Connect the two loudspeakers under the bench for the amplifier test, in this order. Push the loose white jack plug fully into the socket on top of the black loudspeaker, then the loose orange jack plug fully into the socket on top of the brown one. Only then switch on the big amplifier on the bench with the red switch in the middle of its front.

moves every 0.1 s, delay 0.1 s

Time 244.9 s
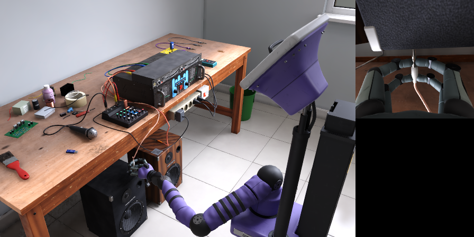C531 R429790619426502567433495426003t518490628i518509629m482510629r482490630e518786505

R499500500501500497500t500517488i500472477m500473478r500528476e496491499
R497501500501500494500t500519486i500470474m500470475r500531473e492481499
R497501501500500493500
R497501500500500494500t500515490i500474479m500474481r500527479
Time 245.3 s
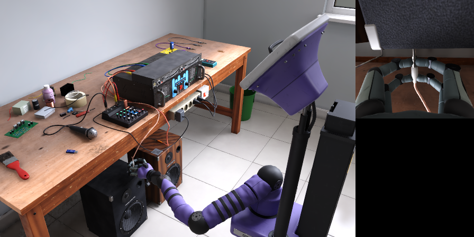C531 R428790619426507567433500426003t519490628i518509629m482509629r482490629e515779504

R498503500500500496500t500514491i500475481m500476483r500526481e496489500
R500506500t500516489i500472478m500473480r500528477e499497500
R500508501t500519486i500470473m500470476r500531473
R500510501t499521484i500468469m500468472r500533469
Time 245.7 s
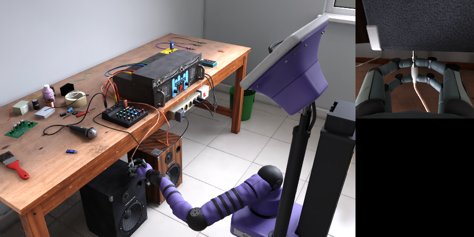C531 R427792619427510567433502426003t519490628i518509629m482509629r482490629e514777505

R500511500
R500513500i500468470m500468473e502507501
R500514501t501521485r500533470e501506502
R501515501e502507502
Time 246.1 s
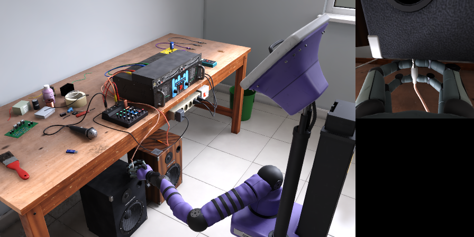C531 R427794618426509567433502426003t517490628i518509629m482509628r482490629e515778505

R501515500e502508502
R500516500t501521484m500468472e502508502
R500517500e502509502
R500516500
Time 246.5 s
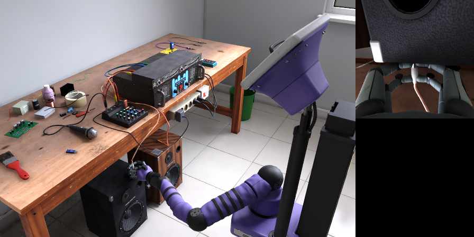C531 R427795618426509567433502426003t517490628i518509629m482509628r482490629e514777505

R500512501
R500508501e500501501
R500503500e499497500
R500500500
